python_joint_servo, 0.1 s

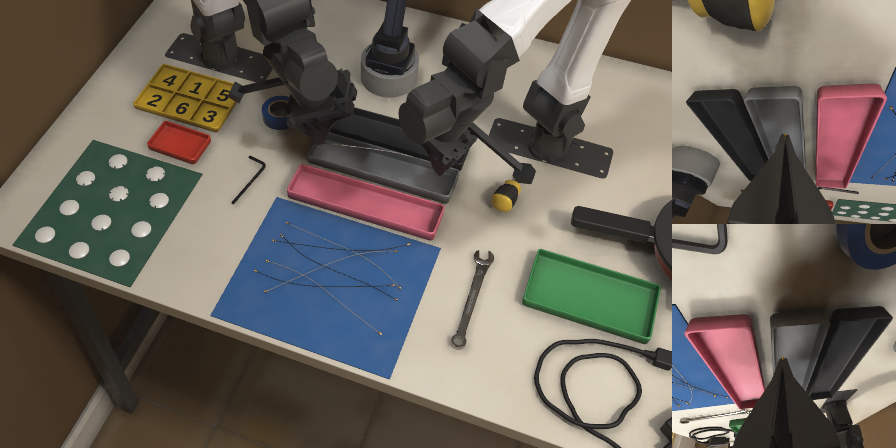R joints 51 1 118 45 69 -47, 227 -41 58, -13 42 -90, -98 -21 4, 1. L joints 34 -13 129 60 67 -73, 221 160 62, -16 -36 -92, 95 -32 -4, 1. Camera 1018 316 1012, -55 -23 -81, -37 93 -1
right.servo_j([0.899, 0.025, 2.056, 0.788, 1.202, -0.823])
right.gripper.move(0.001)
left.servo_j([0.588, -0.232, 2.253, 1.046, 1.170, -1.281])
left.gripper.move(0.001)

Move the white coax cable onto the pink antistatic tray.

right.servo_j([0.898, 0.022, 2.050, 0.800, 1.202, -0.824])
right.gripper.move(0.000)
left.servo_j([0.588, -0.233, 2.248, 1.060, 1.170, -1.282])
left.gripper.move(0.000)
